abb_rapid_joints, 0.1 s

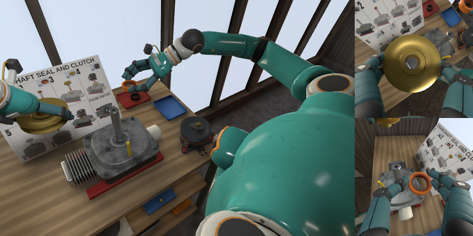R joints 77 54 -51 111 -106 49 -84, 518 17 309, 42 71 -56, 90 -42 14, 42, tips 0 -17 147, 12 40 146, -12 44 149. L joints 88 86 -61 99 -69 69 -102, 523 272 343, 35 -39 -85, -73 -68 1, 99, tips 0 56 146, 12 -59 147, -12 -61 147. Torso joints 479. Base. Camera 72 326 708, 44 -55 -71, -74 -67 7
T_ROB_R: MoveAbsJ [77.3,53.5,-51.3,111.3,-105.9,49.0,-83.9], vmax, fine, tool0;
T_ROB_R: g_MoveTo 41.8;
T_ROB_R: Set_thumb [0.0,-16.8,146.8];
T_ROB_R: Set_index [11.5,39.8,146.5];
T_ROB_R: Set_middle [-11.5,44.3,148.9];
T_ROB_L: MoveAbsJ [88.4,86.0,-60.7,99.3,-69.4,69.2,-101.7], vmax, fine, tool0;
T_ROB_L: g_MoveTo 98.6;
T_ROB_L: Set_thumb [0.0,55.9,145.9];
T_ROB_L: Set_index [11.5,-58.7,146.7];
T_ROB_L: Set_middle [-11.5,-60.8,147.1];
Set_torso [478.6];
Set_base [0.0,0.0,0.0];

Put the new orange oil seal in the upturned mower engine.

T_ROB_R: MoveAbsJ [80.7,47.2,-52.9,111.1,-110.8,51.4,-78.0], vmax, fine, tool0;
T_ROB_R: g_MoveTo 26.8;
T_ROB_R: Set_thumb [0.0,8.2,134.8];
T_ROB_R: Set_index [11.5,40.5,146.5];
T_ROB_R: Set_middle [-11.5,0.4,137.9];
T_ROB_L: MoveAbsJ [88.4,86.1,-60.6,99.4,-69.3,69.2,-101.7], vmax, fine, tool0;
T_ROB_L: g_MoveTo 83.7;
T_ROB_L: Set_thumb [0.0,6.9,137.1];
T_ROB_L: Set_index [11.5,-13.7,143.7];
T_ROB_L: Set_middle [-11.5,-24.7,146.3];
